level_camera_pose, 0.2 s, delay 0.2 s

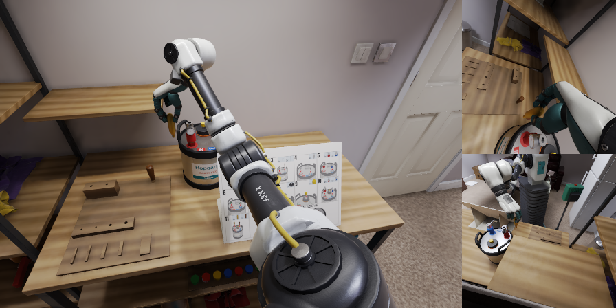R -184 364 625, 1 100 -1, -96 1 26, 15, tips 15 32 124, 23 62 125, 6 63 125, -10 43 56, -22 42 51. Base. Head -56 38. Camera 699, 1 63 78, 100 -2 0
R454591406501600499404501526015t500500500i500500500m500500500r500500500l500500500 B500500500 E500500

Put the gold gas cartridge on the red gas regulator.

R465579418501600500402501520001t500508497i499497499m500496498
